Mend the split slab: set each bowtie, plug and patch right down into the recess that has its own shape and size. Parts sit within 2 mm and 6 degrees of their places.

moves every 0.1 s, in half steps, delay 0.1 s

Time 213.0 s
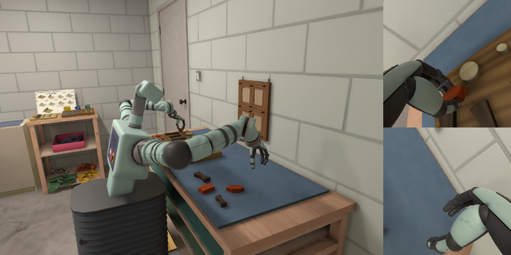C516 R561607478501600496579501562050t513508604i517570606m504571605e481573426 L475621673501600500420501440016t513474604i518446605m504445605e382574668

L498496498 B490482500
B486473499
B481464499
B477457499
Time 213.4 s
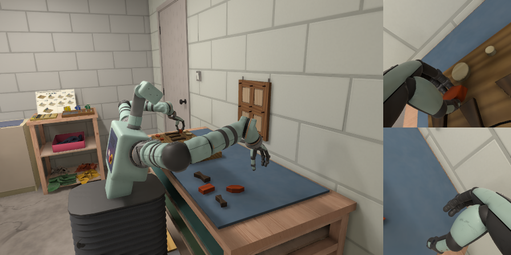C516 R560607471501600496579502562050t513508604i517570606m504571605e480573418 L475622666501600500420500440016t513474604i518446605m504445605e381574660

B474451499
Lt503482494i499512496 B472447498
B470444498
B469442499
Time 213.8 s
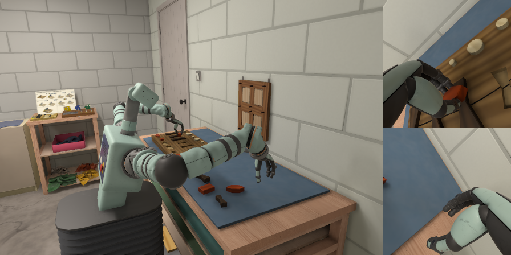C516 R558607446501600496579501561050t513508604i517570606m504571605e478573394 L473622641501600500420500441016t513474604i518446605m504445605e379574636

B469442499
B470444498
B473448498
B475453499
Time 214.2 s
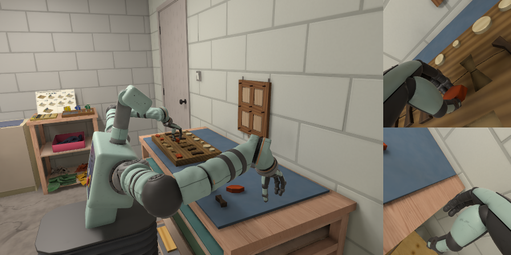C516 R555607415501600496579501561050t513508604i517570606m504571605e475573365 L471621611501600500419501441016t514474604i518446605m504445605e378574607

B478459499
B482467499
B487475499
B491484500
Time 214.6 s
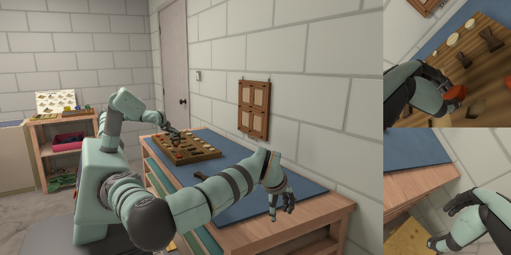C516 R553608394501600497579501561050t513508604i517570606m504571605e473573344 L470621589501600500419501441016t514474604i518446605m504445605e376574586

B496493500
hold
hold
hold
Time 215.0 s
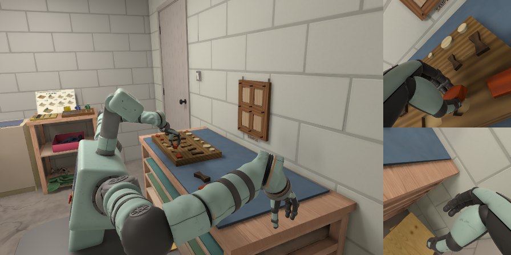C516 R553607389501600496579501561050t513508604i517570606m504571605e472573339 L470621585501600500419501441016t514474604i518446605m504445605e376574581

hold
hold
hold
hold
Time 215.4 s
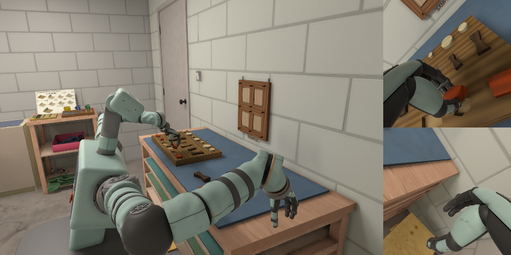C516 R553607389501600496579501561050t513508604i517570606m504571605e472573339 L470621585501600500419501441016t514474604i518446605m504445605e376574581

hold
L491506508
L487514515500498500500
L490516512
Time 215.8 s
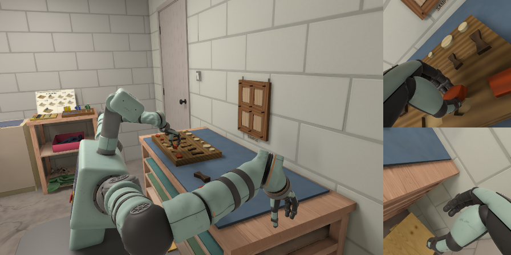C516 R553607390501600496579501561050t513508604i517570606m504571605e472573339 L469622586501600500419501441016t514474604i518446605m504445605e375575581

L493516505500498500500
L496510501
hold
hold
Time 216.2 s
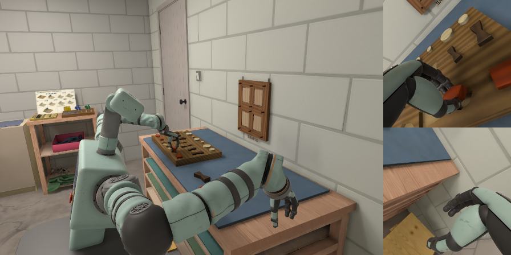C516 R553607390501600496579501561050t513508604i517570606m504571605e472573339 L468626588500600500420500440016t514474604i518446605m504445605e374575581

hold
L495498497502500498500
L493502493
L493504495502498498500t501482494
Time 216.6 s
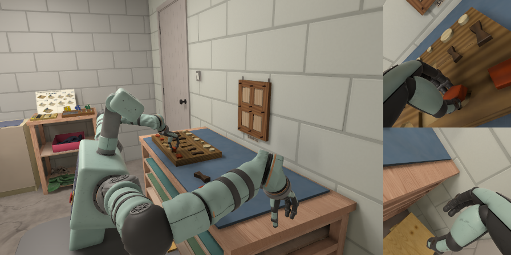C516 R553607389501600496579501561050t513508604i517570606m504571605e472573339 L468626587501600501420501440016t514474604i518446605m504445605e374575581

L496502499
L498502498500500500500
L498504500
L498506500
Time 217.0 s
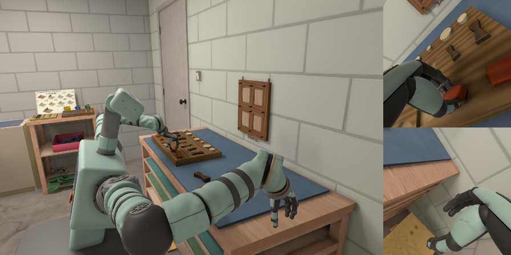C516 R553607389501600496579501561050t513508604i517570606m504571605e472573339 L467628587502600501420502440016t513474604i518446605m504445605e373576581

L498508500
L498510500
L498508502
L498506502
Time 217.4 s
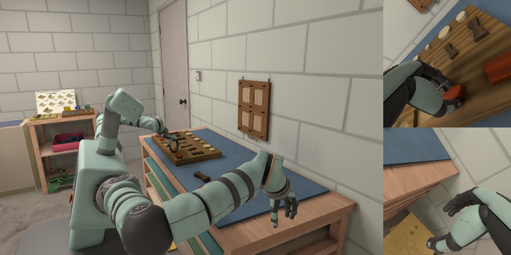C516 R553607389501600496579501561050t513508604i517570606m504571605e472573339 L467629587502600501420502440016t513474604i518446605m504445605e374576581

hold
hold
L498500502t501486495i500509497m500504498
L498498502t500495499i500503500m500501500
L498494502t500501500i500499500m500499500
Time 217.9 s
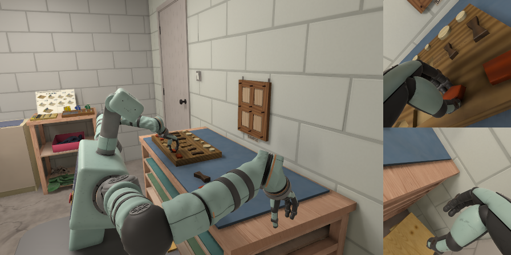C516 R553607389501600496579501561050t513508604i517570606m504571605e472573339 L467630587502600501420502440016t513474604i518446605m504445605e374576581

L498488502t500501500i500499500m500498500
L496480501t500501500i500498500m500498500
L493474497t500499500i499500500m500499500
L486476489500502500500i500499500
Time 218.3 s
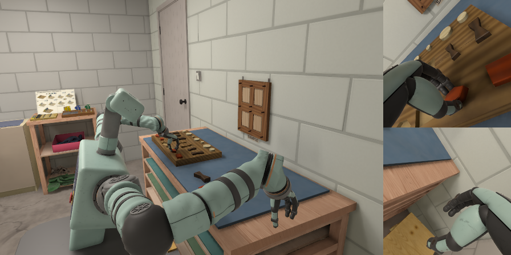C516 R553607390501600496579501561050t513508604i517570606m504571605e472573339 L467628587502600501420502440020t514477604i518444605m504444605e373576581

L480486481498502502500t499501500
L485494487
L493500493498500502500t499502500
L496506499
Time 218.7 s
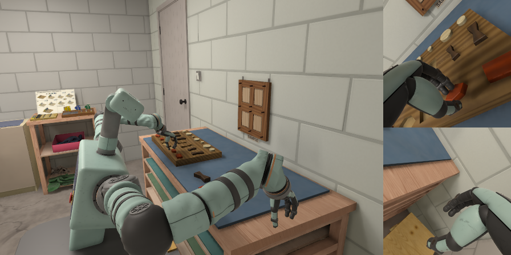C516 R552607389501600496579501561050t513508604i517570606m504571605e472573339 L464625585501600501420501440021t513477604i518443605m504443605e371577580

L498510500
L498512500
L498514500
L498516502i500499500
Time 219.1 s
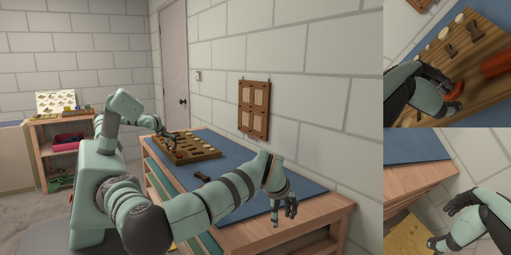C516 R553607389501600496579501561050t513508604i517570606m504571605e472573339 L464627584500600500420500440022t513478604i518444605m504443605e371576580

L496520503m500499501
L496522503
L496524503i500497501
L496524503m499498502
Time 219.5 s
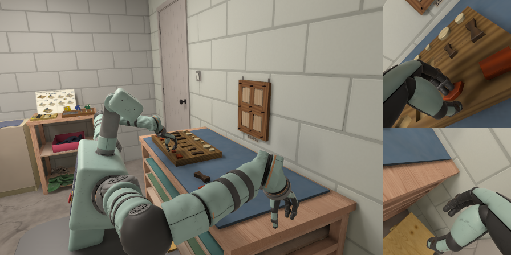C516 R552607389501600496579501561050t513508604i517570606m504571605e472573339 L464627585502600501420502440021t513478604i518445604m504444604e371576580

Li500496502m499497502
Li500495502
Li500495503m500496503
L496520501t500504500i500490503m500492503
L499498494497504505500t500509500i500483502m500484502
L507474482497508505500t500514500i500475500m500477501
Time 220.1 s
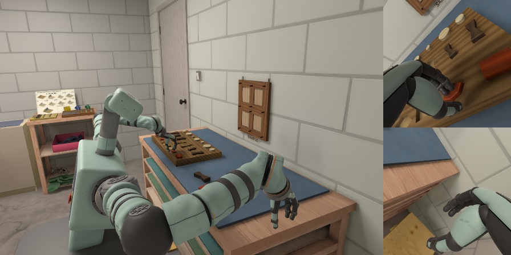C516 R552608389501600496579501561050t513508604i517570606m504571605e473573339 L464627584502600501420503440022t513479604i517445605m503444605e371576580

L520468457498518502500t500517500i501473497m500473498
L527474432500530502500t500518500i500485498m500484498
L530482421500536500500i500495500m500495499
L533490420500536500500i500502501
